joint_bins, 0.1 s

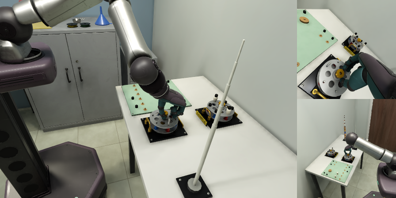R joints 12 70 -58 93 109 66 -110, 476 -362 65, 0 1 -100, 100 -5 0, 25, tips 15 27 124, 23 67 125, 6 66 125, -10 40 66, -21 39 59. Torso joints 663. Base. Camera 152 -760 486, 42 71 -57, 88 -48 4

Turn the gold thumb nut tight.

123 126 127 137 131 129 123 67 128 128 128 128 128 128 128 128 128 128 128 128 128 128 129 128 128 128 128
